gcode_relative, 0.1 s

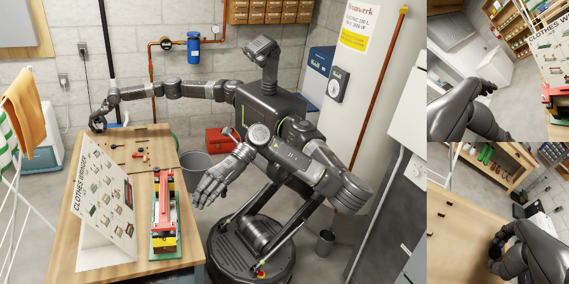R 615 -638 26, 0 1 -100, 86 -51 0, 30, tips 15 23 124, 24 68 125, 7 68 125, -10 40 66, -22 39 59. L 495 332 273, 34 7 -94, -92 -18 -34, 96, tips 15 12 123, 21 -106 124, 4 -106 125, -13 -107 122, -28 -104 102. Base. Camera 839 894 881, -44 -72 -54, -86 51 3

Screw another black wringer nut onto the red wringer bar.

T1 G91 G1 X0.0 Y-0.3 Z-0.6 A0.0 B0.0 C0.0 S22.8
T1 M100 (index) 0.0 -1.2 0.0
T1 M100 (middle) 0.0 -1.0 0.0
